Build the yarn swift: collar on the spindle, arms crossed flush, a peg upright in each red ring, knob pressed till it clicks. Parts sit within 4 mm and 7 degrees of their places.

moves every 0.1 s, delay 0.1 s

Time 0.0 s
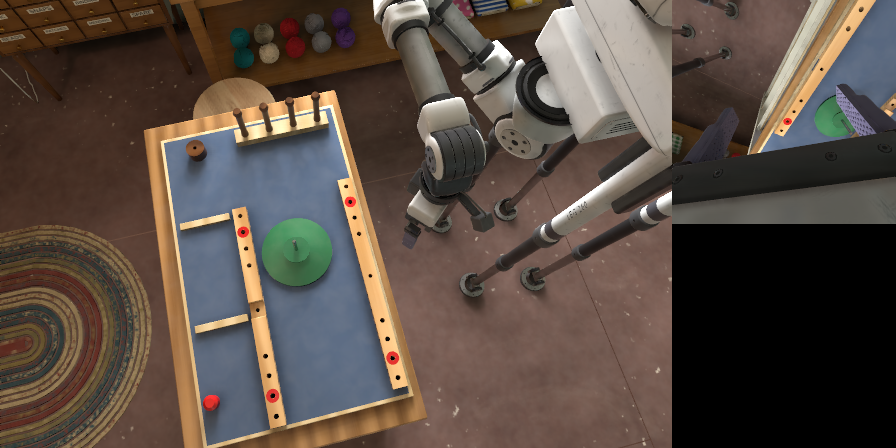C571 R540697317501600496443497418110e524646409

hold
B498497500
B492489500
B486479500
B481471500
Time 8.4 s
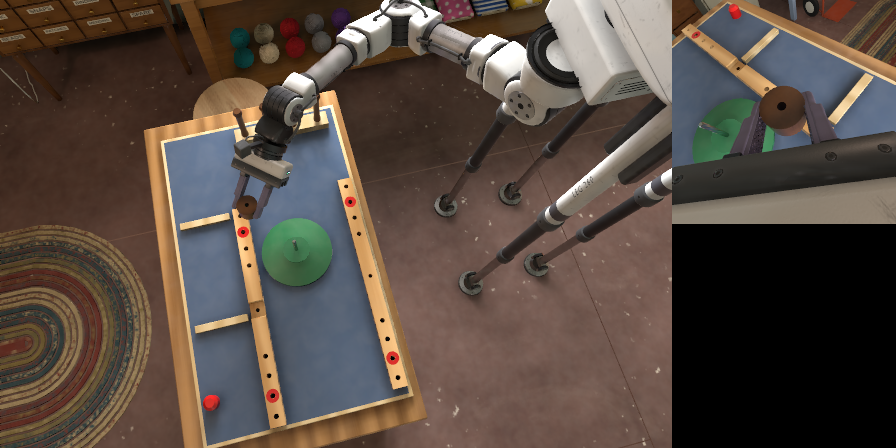C571 R454730331463557427410499544040e535711440

R543501471
R538500472
R530499476
R520498481
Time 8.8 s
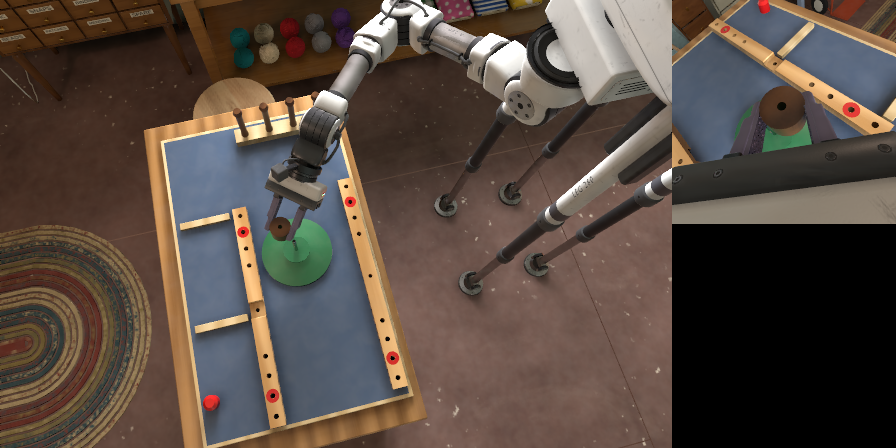C571 R473730318463557427410499544040e536712440

R511498488
hold
hold
hold
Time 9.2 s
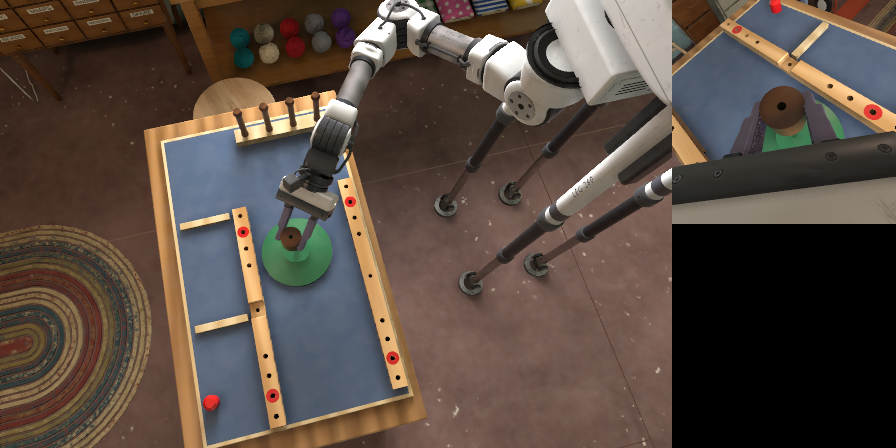C571 R475730315464557426410499544040e534712439

R501501501
R503502502
R503503502500500499500
R502505501
R500506500
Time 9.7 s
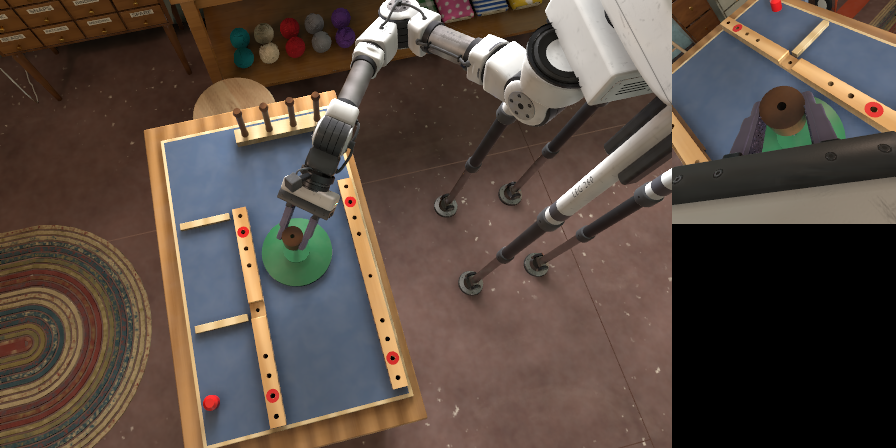C571 R476731315464557426410499544040e535712440

R500506500
R500506500
R500506500
R500506500
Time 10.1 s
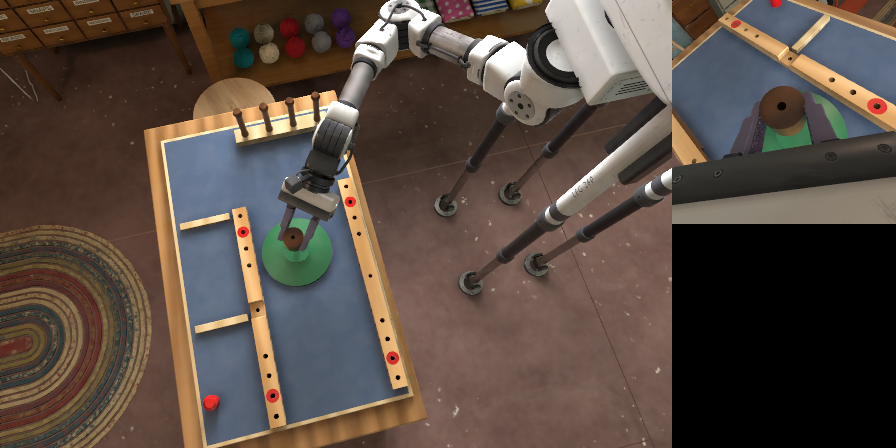C571 R476733316464557427410500544040e536714440

R501507499
R501506499
R501506499
R501506499
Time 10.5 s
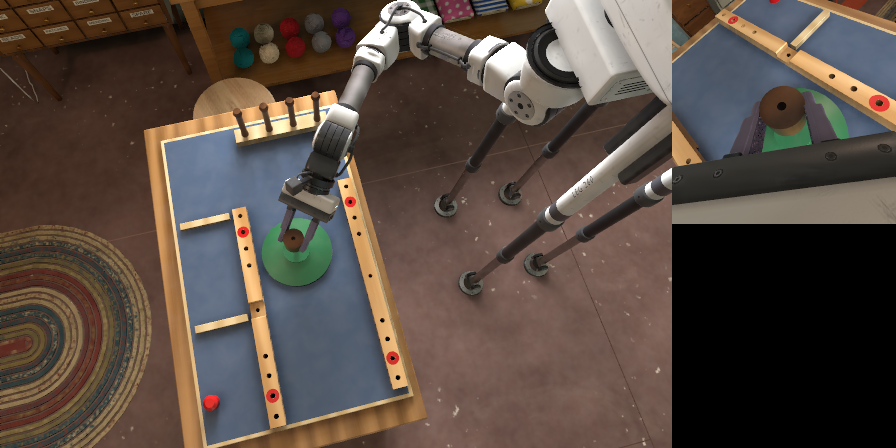C571 R476736316464558427410500544040e536715440

R501506499
R501506499
R501506499
R501506499
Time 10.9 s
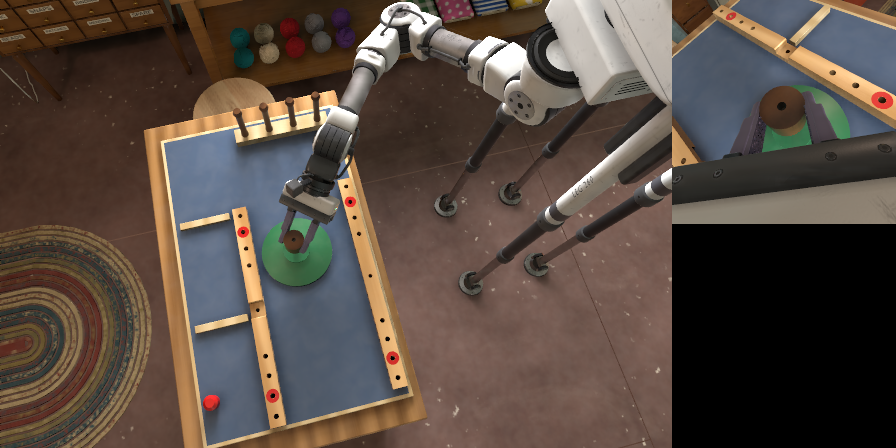C571 R476738316464558427410500544040e537717440

R501506499
R501506499
R501507499
R501507499
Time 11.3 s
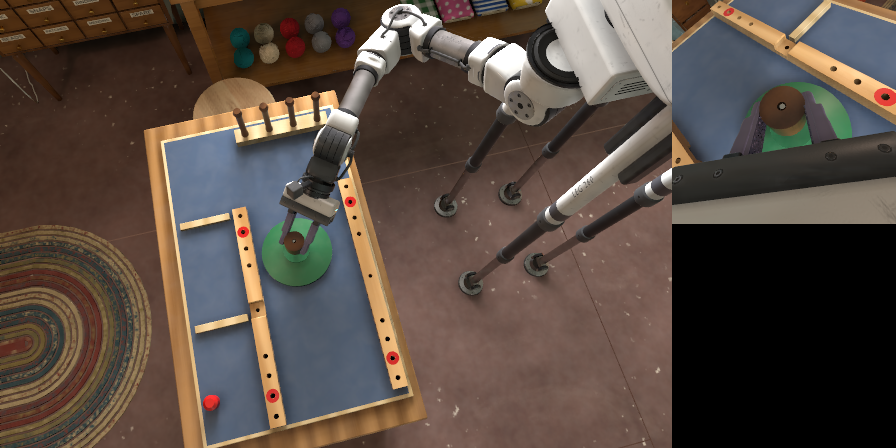C571 R476740316464558427410500544040e537718439

R501506499
R501506499
R501506499
R501506499
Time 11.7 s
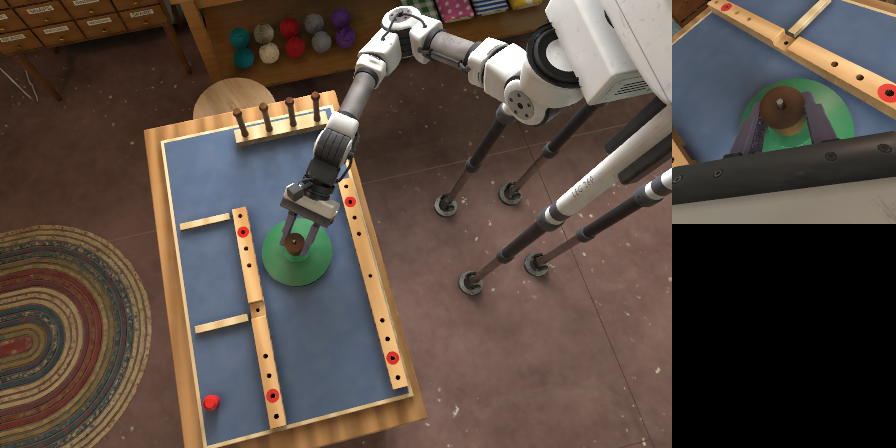C571 R476743316464558427410500544040e538719439

R501506499
R501506499
R501507499
R501507499
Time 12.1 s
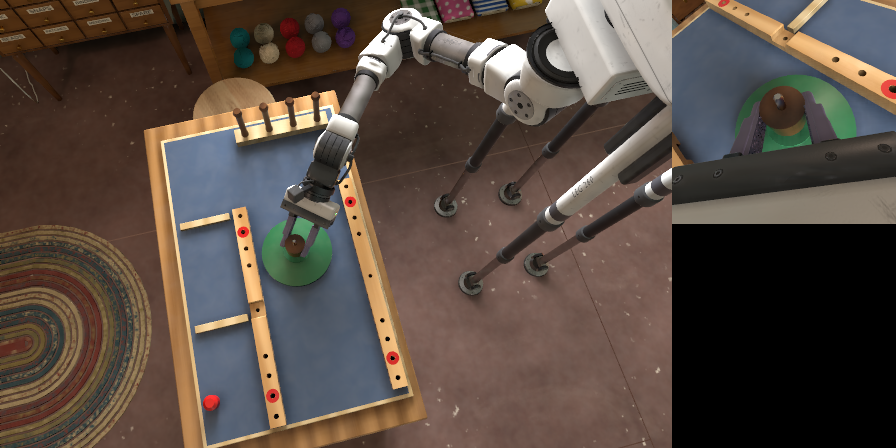C571 R476745316464558427410500544040e539721439

R501506499
R501506499
R501506499
R501506499
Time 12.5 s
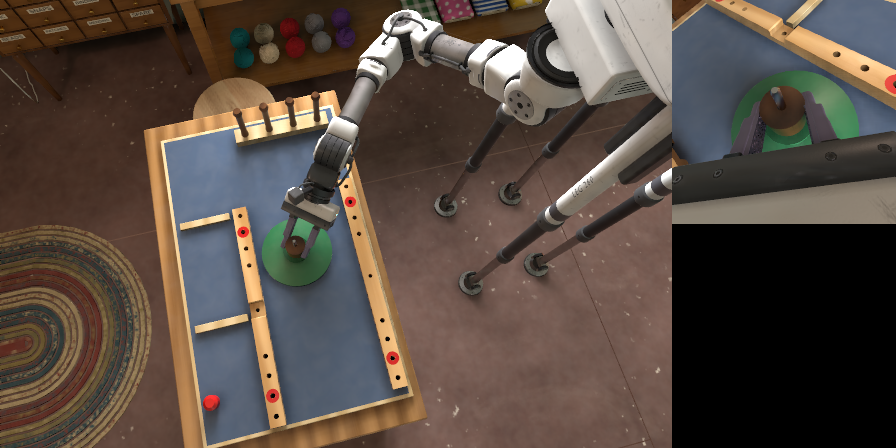C571 R476748316464558427410500544040e539722439

hold
hold
R500500500500500500500
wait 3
R500500500500500500522
hold
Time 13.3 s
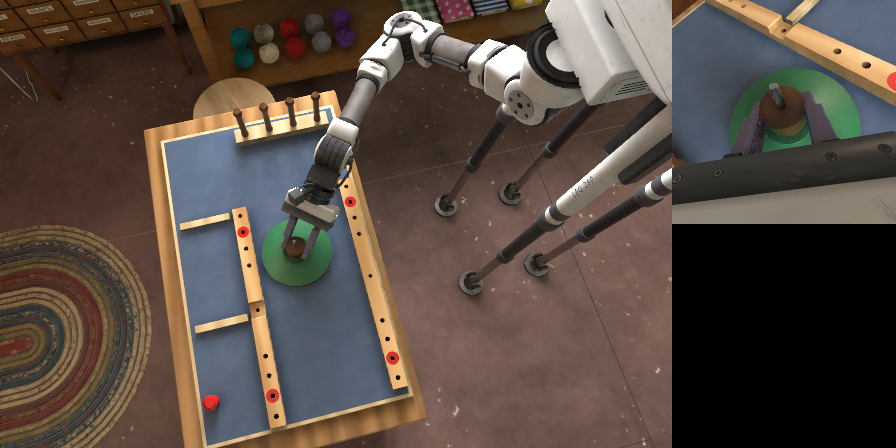C571 R476749316464557427410500544040e540723439

hold
hold
hold
hold
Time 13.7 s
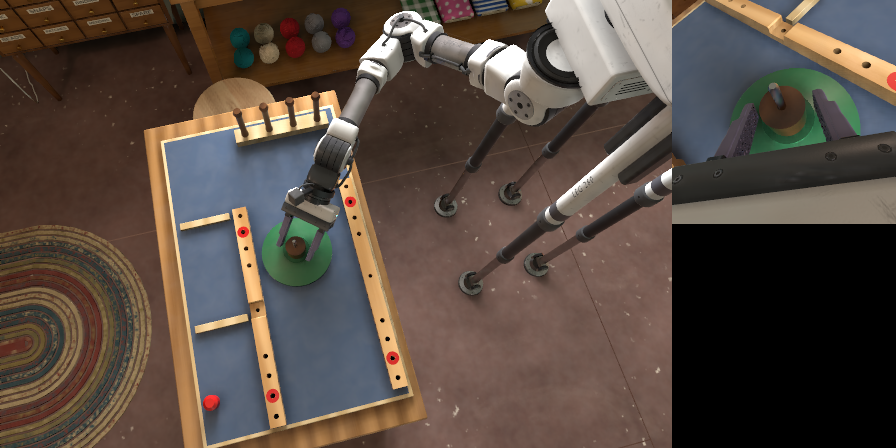C571 R476749316464557427410500544062e540723439

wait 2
R501490501
R503478503
R504462506
R504451508
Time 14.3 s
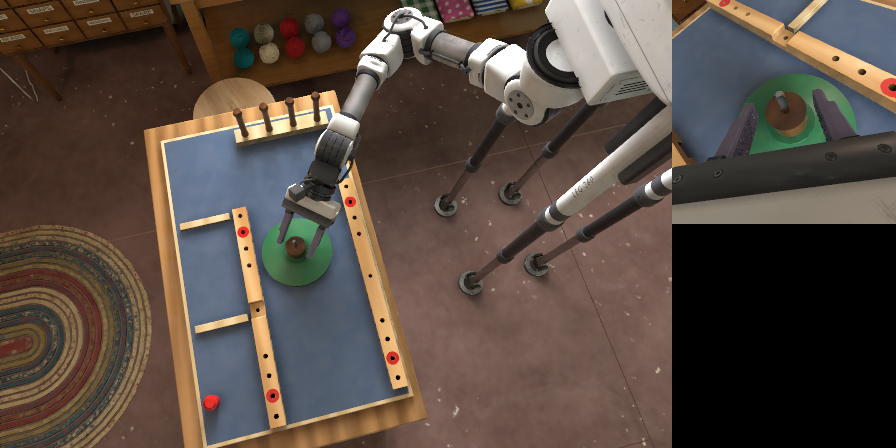C571 R477743317464558427410500544062e539721440

R504445509
R505444510
R504443510
R505443509
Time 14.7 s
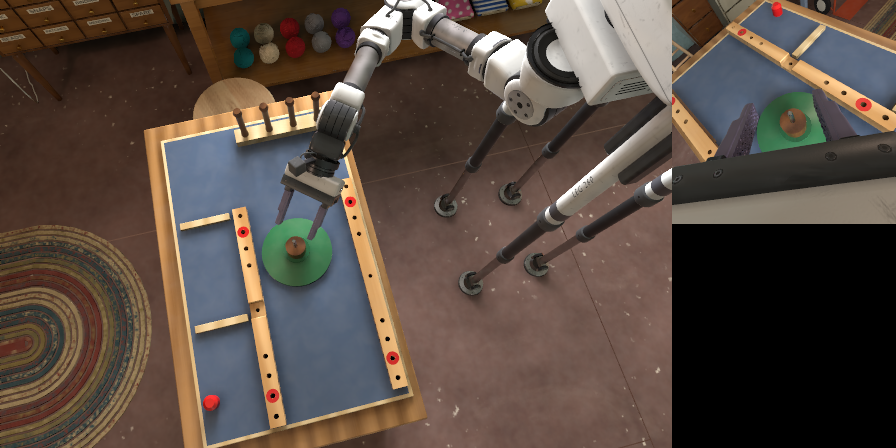C571 R479720321464558427410500544062e538709443

R504447508
R504453507
R502464506
R502476504
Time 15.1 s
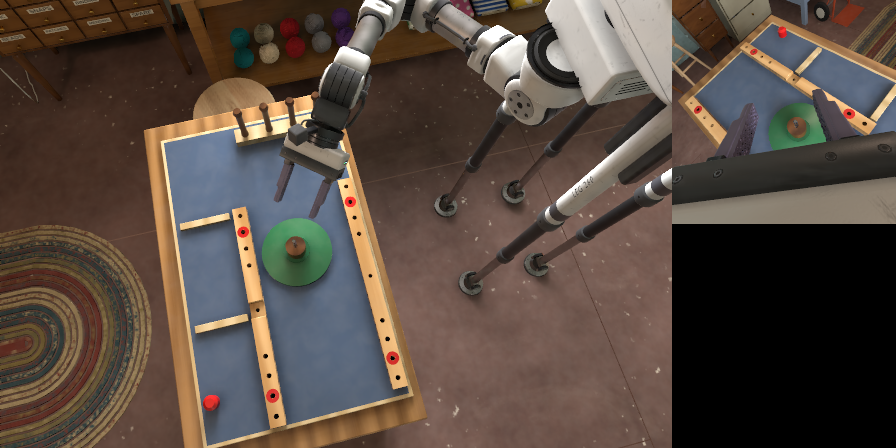C571 R481699324464558427410499544062e536696445

R501489502
R500497500
hold
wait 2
B500503500
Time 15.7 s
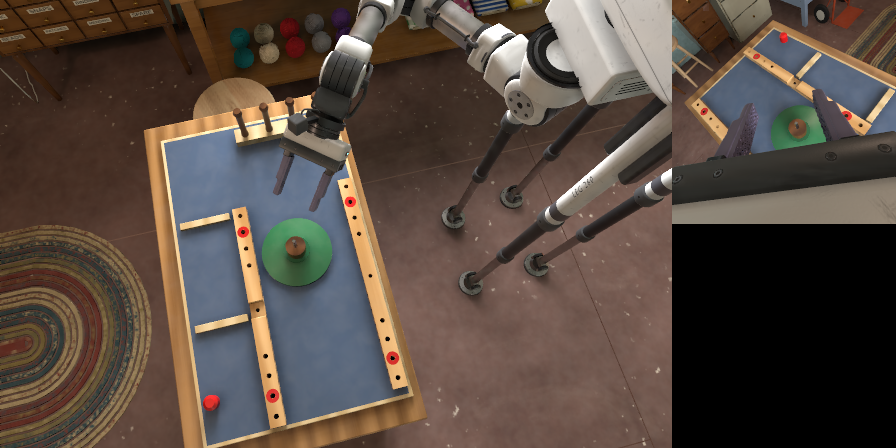C571 R481695324464557427410500544062e536693446

B499508500
B498515500
B498521500
B498527500
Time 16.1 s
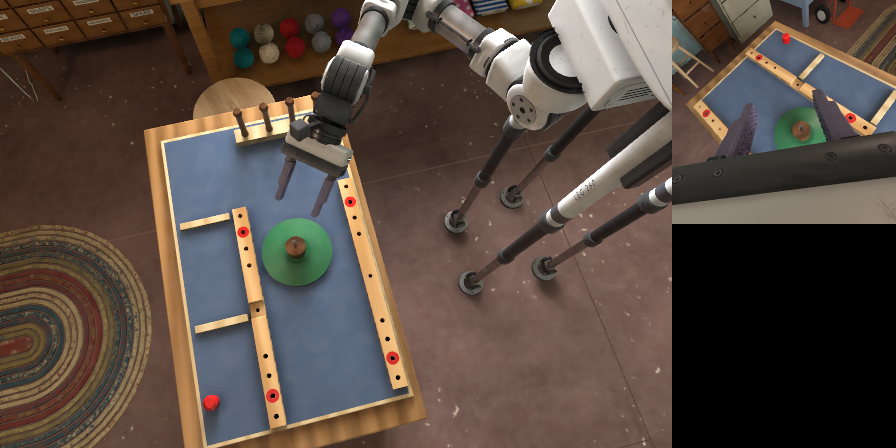C571 R482695321464557426410500544062e537693443

B497532500
R500500500 B496536500
B496539500
B496541500
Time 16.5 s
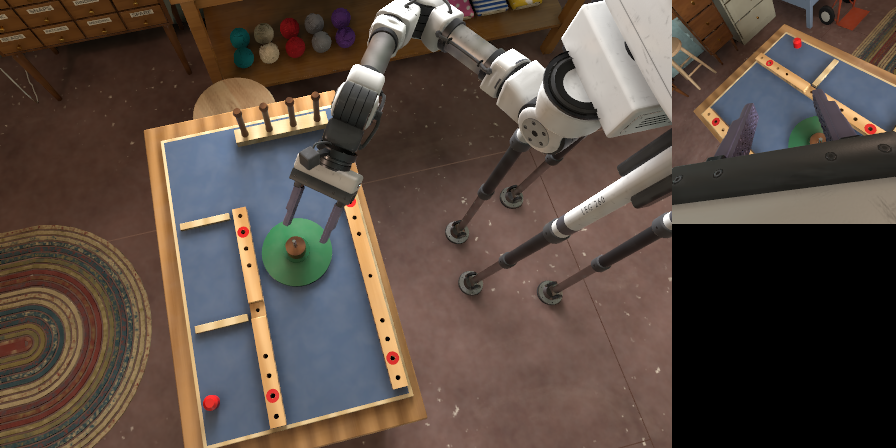C571 R487695308464557426410500544062e541693431

B496543500
B496544500
B495543500
B495542500
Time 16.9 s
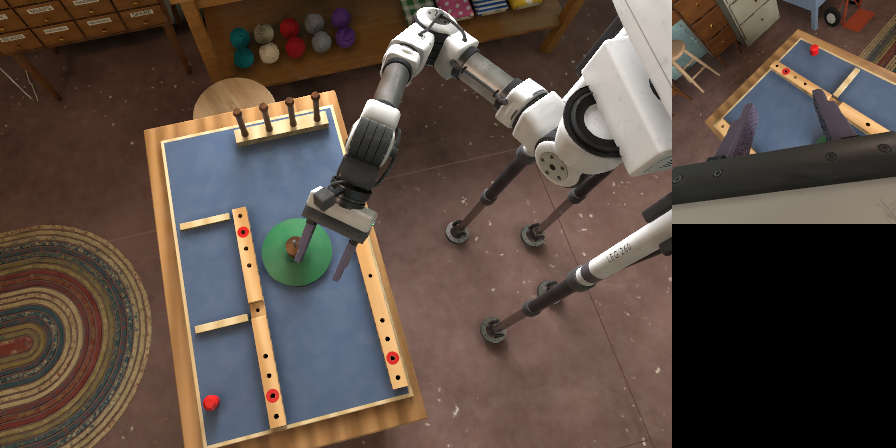C571 R493695289464557427410500544062e548693410

B496540500
B497538500
B497534500
B497529500
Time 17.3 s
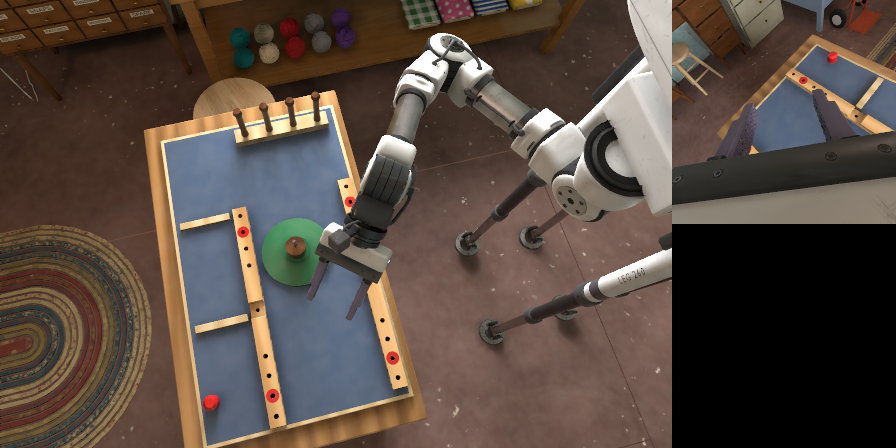C571 R498695274464558427410500544062e554693395

B497524500
B498518500
B499512500
B500506500
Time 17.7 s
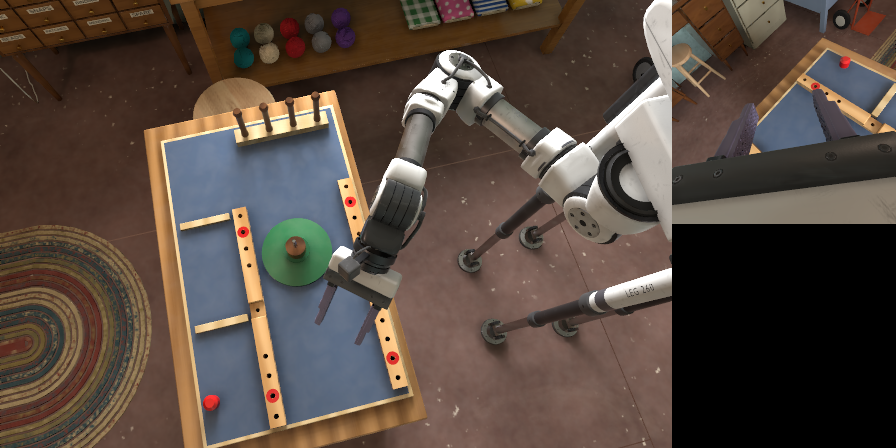C571 R501695266464557427410499544062e556693388

hold
hold
hold
hold
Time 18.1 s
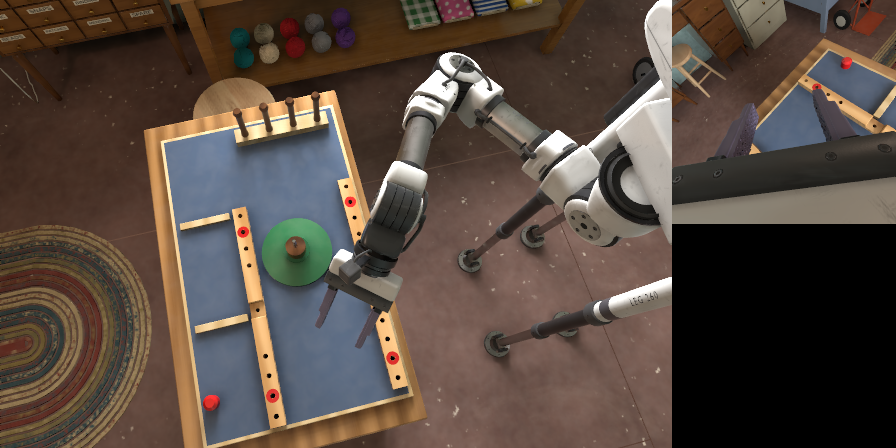C571 R501695266464557427410500544062e556693387

R494507504500497500500
R486515509501494500500
R476525515501491500500
R470531519501488500486
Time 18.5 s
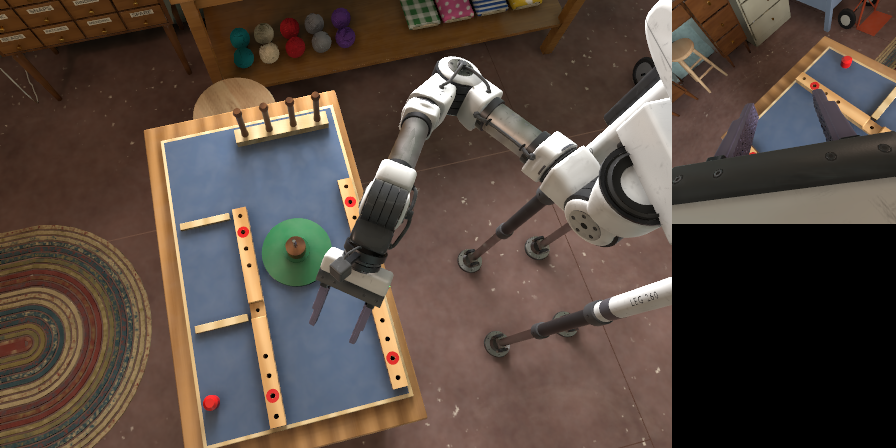C571 R497699268468558425408499539062e557696387

R466535521501486500500
R466536522502485500500
R466536522502485500500
R466536523502485500500
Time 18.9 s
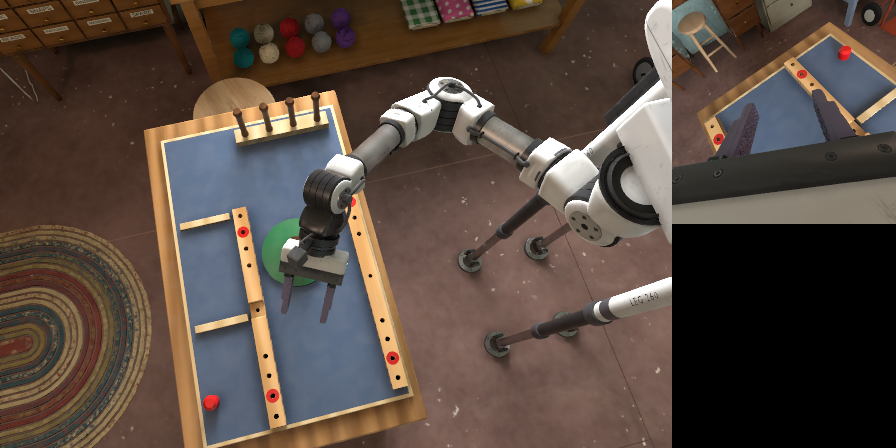C571 R482715278486559421401499517048e555709382

R466536523502486500500
R466536523502486500500
R466536523502486500500
R466536523502485500500
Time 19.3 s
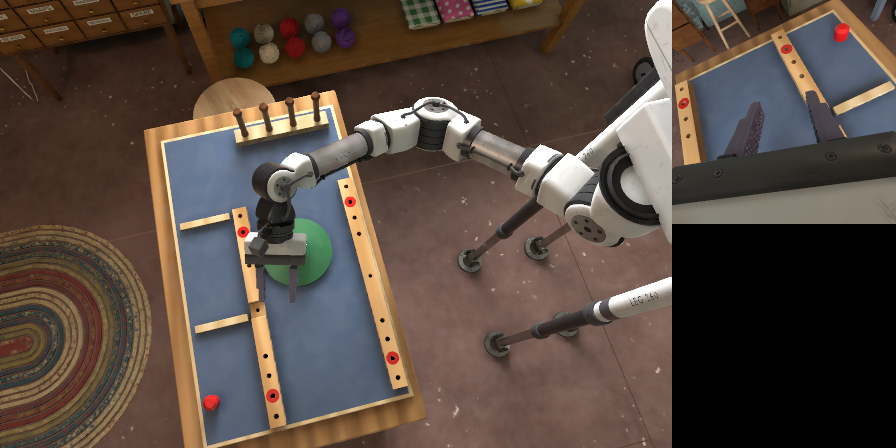C571 R469728286501561420400499499048e549712375

R467533522502486500500
R471529519501488500500
R478522515501492500500
R486515510501495501500
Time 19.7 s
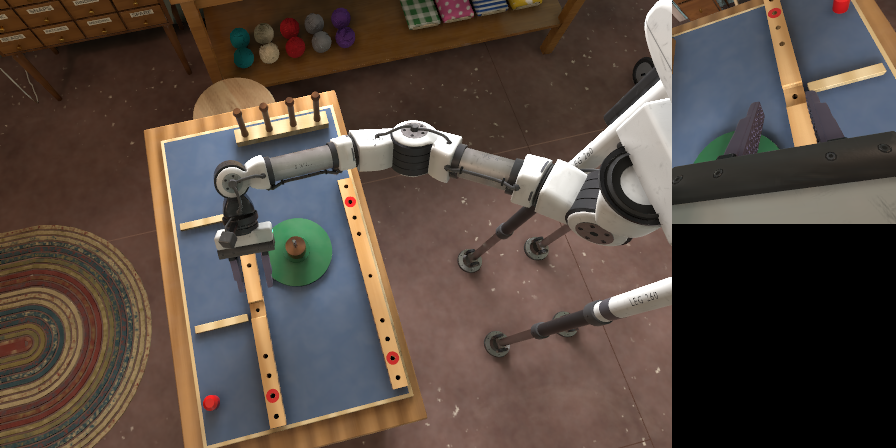C571 R457741295516561423402500479048e538709359

R492507505
R497502502
R499500501501500500500
hold
